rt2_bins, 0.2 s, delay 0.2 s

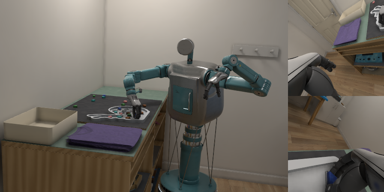R 590 35 885, 1 0 -100, 25 97 0, 24, tips 15 27 124, 24 66 126, 7 66 125. L 369 441 1080, 0 0 -100, -100 0 0, 96, tips 15 12 123, 21 -106 124, 4 -106 125. Base. Camera 1696 1480 1406, -61 -76 -21, -78 62 5

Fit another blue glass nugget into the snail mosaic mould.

0 128 128 128 128 128 128 169 128 126 128 128 131 128 128 130 128 128 128 128 128 128 128 0 128 128 128 128 128 128 128 128 128 128 128 128
